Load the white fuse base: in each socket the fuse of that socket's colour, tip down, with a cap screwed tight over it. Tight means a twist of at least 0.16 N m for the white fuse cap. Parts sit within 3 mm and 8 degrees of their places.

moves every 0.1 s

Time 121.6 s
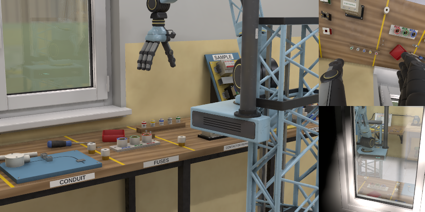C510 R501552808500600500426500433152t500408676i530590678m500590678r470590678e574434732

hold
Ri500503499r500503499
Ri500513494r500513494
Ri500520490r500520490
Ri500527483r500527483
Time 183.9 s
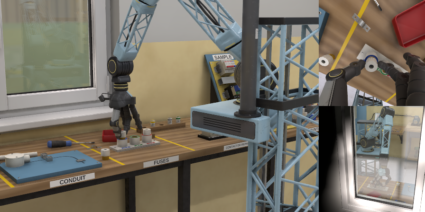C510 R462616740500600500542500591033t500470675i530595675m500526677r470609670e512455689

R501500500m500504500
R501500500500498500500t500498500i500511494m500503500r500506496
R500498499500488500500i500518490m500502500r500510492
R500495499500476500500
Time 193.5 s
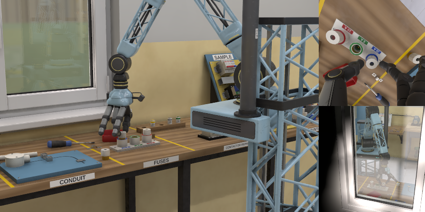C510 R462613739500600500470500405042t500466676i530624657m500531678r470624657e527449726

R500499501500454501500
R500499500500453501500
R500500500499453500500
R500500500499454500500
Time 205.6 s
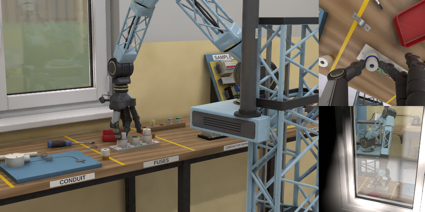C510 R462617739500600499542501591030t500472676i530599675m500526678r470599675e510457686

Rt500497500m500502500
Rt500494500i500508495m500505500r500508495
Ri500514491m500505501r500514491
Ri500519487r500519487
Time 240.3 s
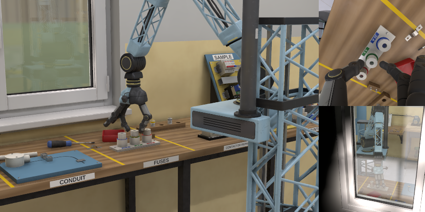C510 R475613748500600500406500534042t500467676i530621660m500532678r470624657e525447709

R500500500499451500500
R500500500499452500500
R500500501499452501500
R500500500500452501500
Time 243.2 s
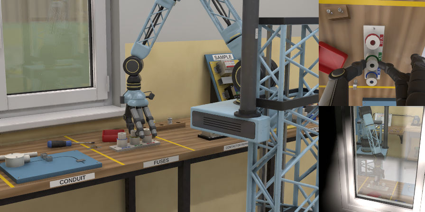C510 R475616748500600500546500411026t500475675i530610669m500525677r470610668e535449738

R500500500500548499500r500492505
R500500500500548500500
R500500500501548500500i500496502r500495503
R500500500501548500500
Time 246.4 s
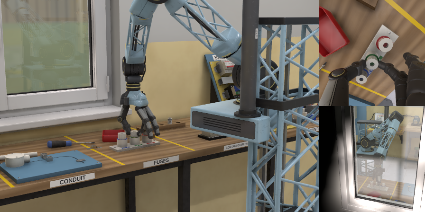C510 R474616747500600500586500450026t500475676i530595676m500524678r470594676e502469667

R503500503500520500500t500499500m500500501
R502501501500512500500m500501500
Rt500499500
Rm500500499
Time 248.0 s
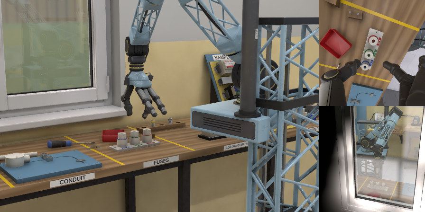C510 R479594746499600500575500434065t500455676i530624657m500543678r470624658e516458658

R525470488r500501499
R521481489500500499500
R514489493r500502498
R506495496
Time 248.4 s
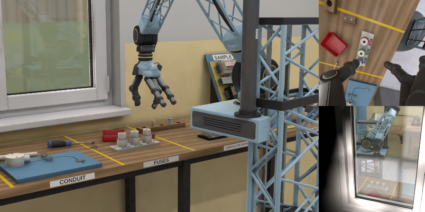C510 R488584741499600500575500433069t500453676i530624657m500545678r470623659e529451654

hold
hold
hold
hold
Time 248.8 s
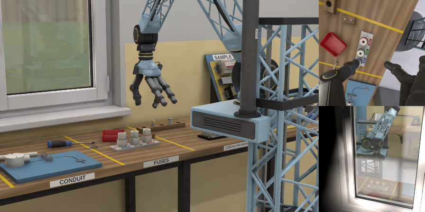C510 R488584741500600500575500434069t500453676i530624657m500545678r470623659e529451653

hold
hold
hold
hold
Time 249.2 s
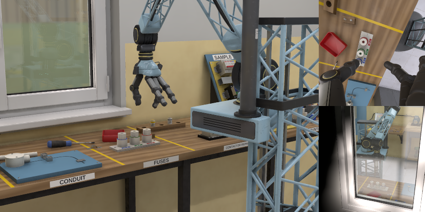C510 R488584741500600500575500434069t500453676i530624657m500545678r470623659e529451653

hold
hold
hold
hold
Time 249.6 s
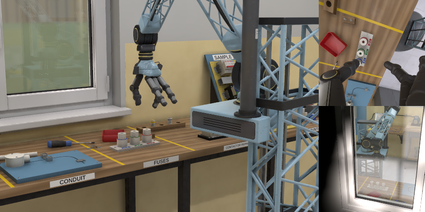C510 R488584741500600500575500434069t500453676i530624657m500545678r470623659e529451653

done
